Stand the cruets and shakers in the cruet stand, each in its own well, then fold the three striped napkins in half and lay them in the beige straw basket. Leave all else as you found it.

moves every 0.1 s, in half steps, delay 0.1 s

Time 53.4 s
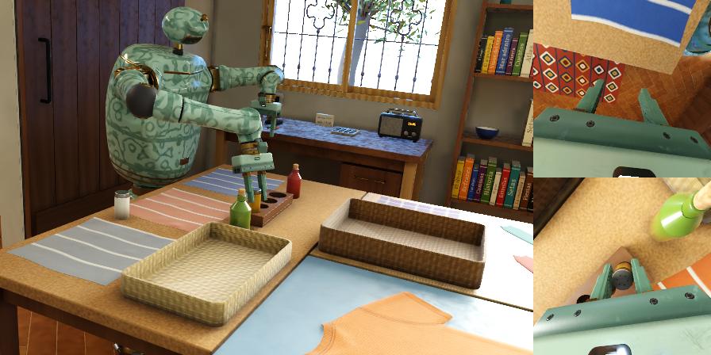C515 R506609588520594472419500441031e426543588 L509589741500600501409500541059e513534814

R500522500
R500514500
hold
hold
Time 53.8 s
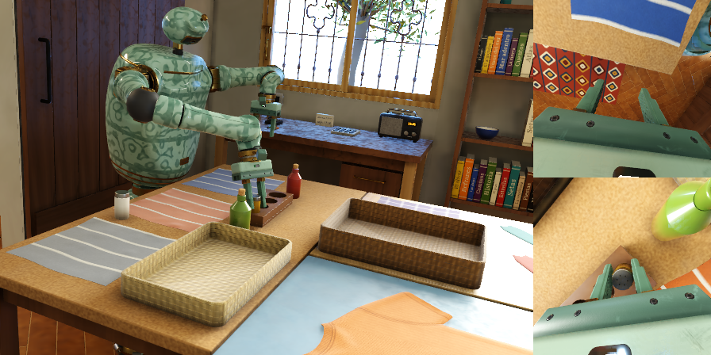C515 R507614588520594472419500441031e426546588 L509589741500600501409500541059e513534814

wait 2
R498498500500500500517
R498486500
R498470500
R498446500
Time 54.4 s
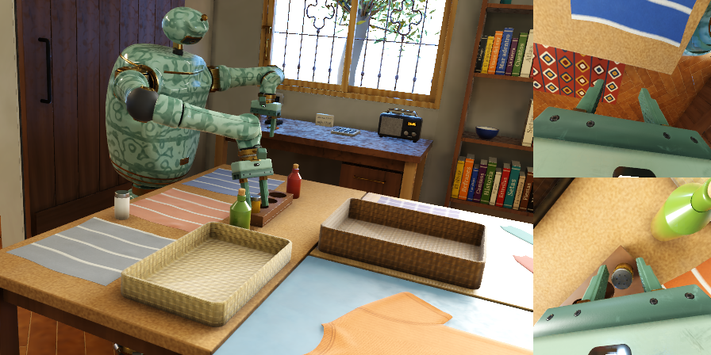C515 R506612588520594472419500441048e426546588 L509589741500600501409500541059e513534814

R492432500
R477426499502504501500
R458432496505506503503
R433448494507510502500
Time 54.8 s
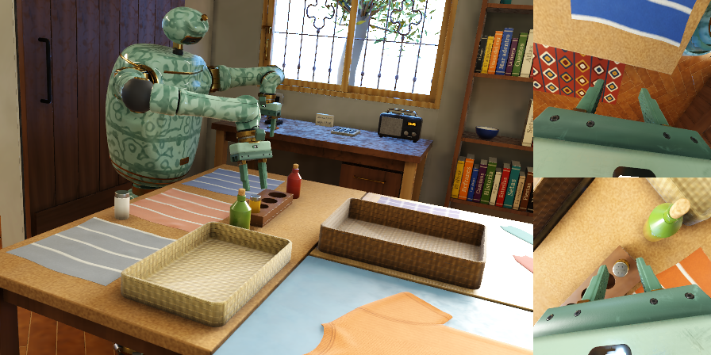C515 R503598588519594473418500443048e424540587 L509589741500600501409500541059e513534814

R411466490509514504500
R394480488512518505500
R386486488512518505504
R382488487512518505500
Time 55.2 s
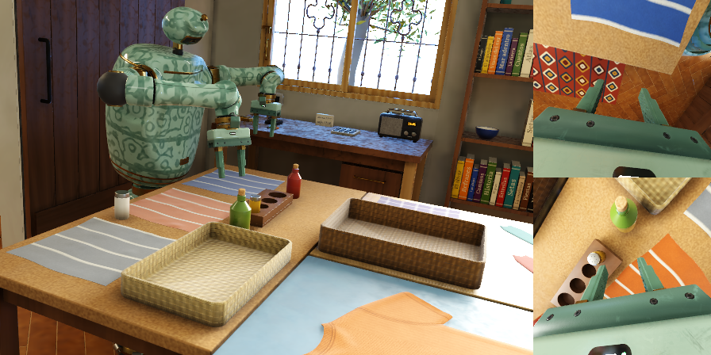C515 R485591585515596477413502451055e409536584 L509589741500600501409500541059e513534814

R382488487512520505500
R382488489514520507500
R382488489514518507504
R382488489512518507500
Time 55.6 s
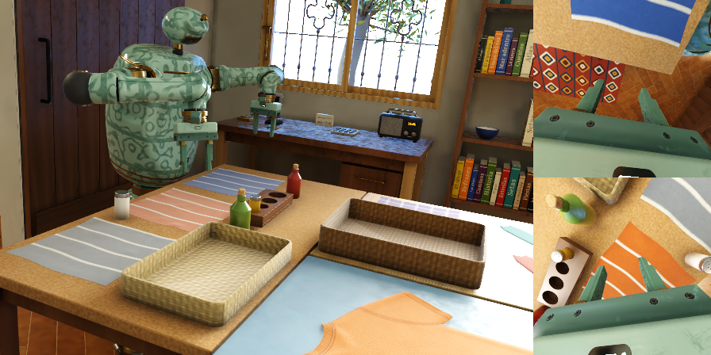C515 R461588583509598484407503464059e387538584 L509589741500600500409500541059e513534814

R384488489512520505500
R384488489512520505500
R384490489512520507504
R388494488512518507500e417518547
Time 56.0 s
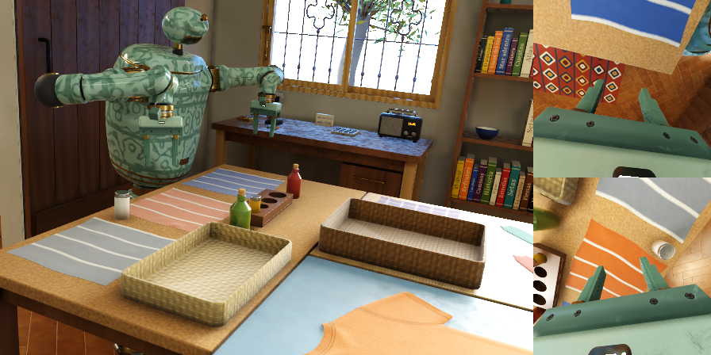C515 R437586581505600492403503477063e366542590 L509589741500600500409500541059e513534814

R397502490512516505500e425518549
R416520491509514504500e442520543
R437540495507510504500
R464556496503506503500
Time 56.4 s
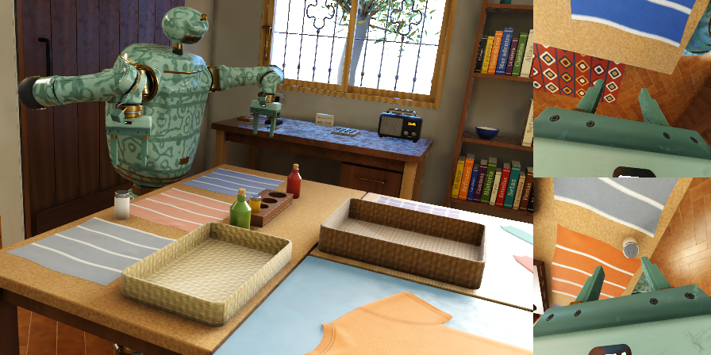C515 R417588579501600499401501488063e350546600 L509589741500600500409500541059e513534814

R483562498
R494552499
R496534501
R498516500500500500500
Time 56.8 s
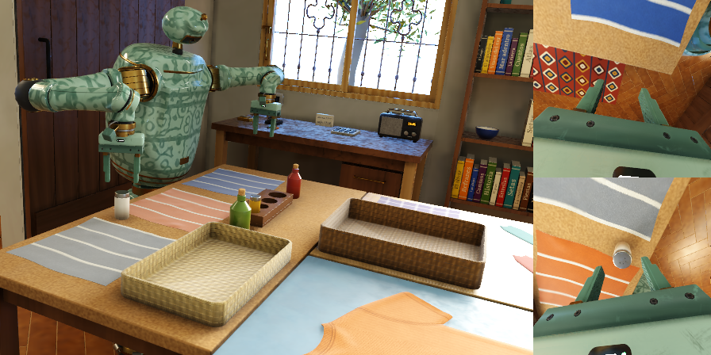C515 R414599579500600500401500489063e346548604 L509589741500600501409500541059e513534814

hold
hold
hold
R500512500e502510500
R500528502
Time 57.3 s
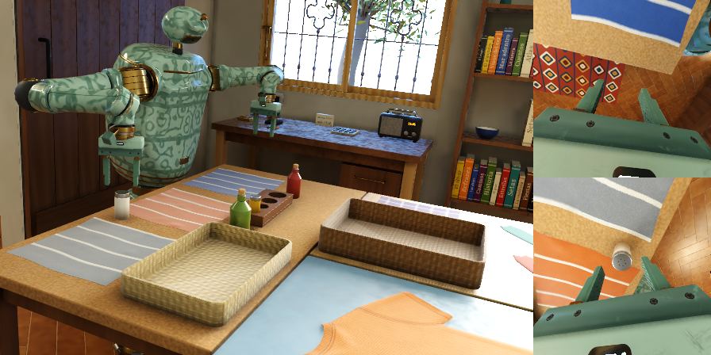C515 R414601579500600500401500489063e346548604 L509589741500600501409500541059e513534814

R500550502
R500562502
R498558500e502512500
R500542500500500500468e500514502 Le501504498
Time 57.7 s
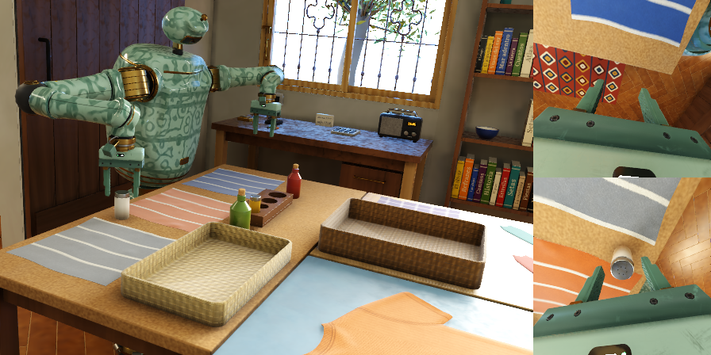C515 R414610579500600500401500489063e346550604 L509589741500600501409500541059e513534814

R500522500
R500508500
L498500500
hold
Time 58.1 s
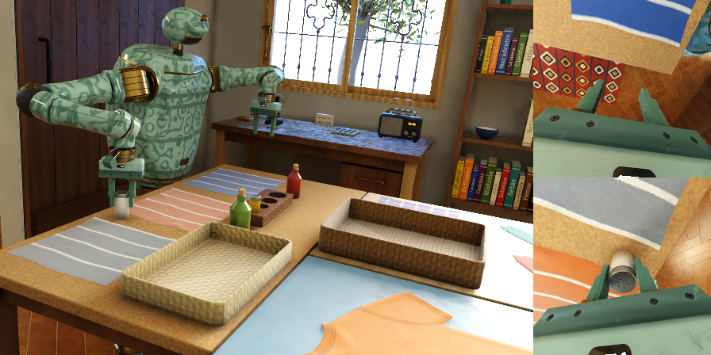C515 R414616579500600500401500489039e347552604 L509589741500600500409500541059e513535814

R498502500500500500491
hold
hold
hold
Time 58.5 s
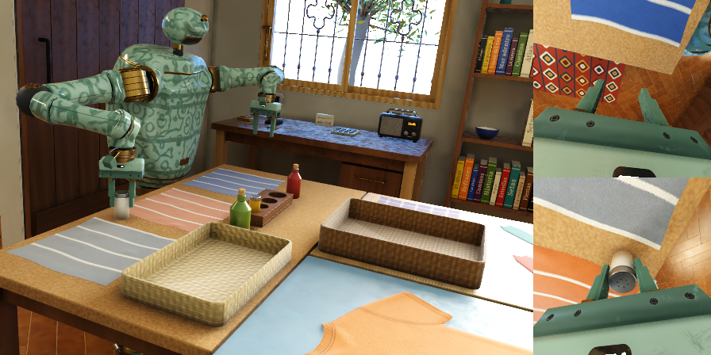C515 R414616579500600500401500489039e347552604 L509589741500600501409500541059e514535814

R500492502
R505482503
R520468506
R537460510
R561458516
